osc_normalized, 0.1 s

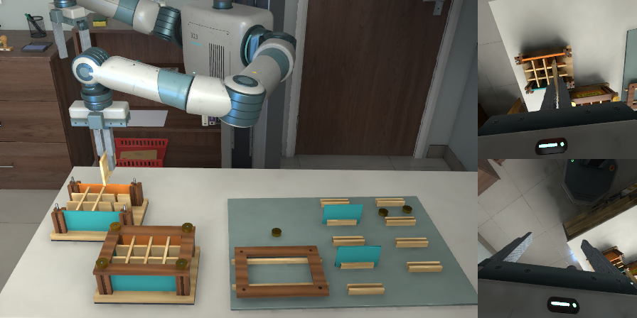R 453 -272 310, 0 0 -100, 0 100 0, 128. L 659 143 184, 0 0 -100, -62 79 0, 5. Base. Camera 1204 1005 801, -66 -53 -52, -63 77 1

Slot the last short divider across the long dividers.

[0.000, 0.000, 0.000, 0.000, 0.000, 0.000, -1.00, 0.000, 0.000, -0.068, 0.001, -0.006, 0.000, 1.00, 0.000, 0.000, 0.000]
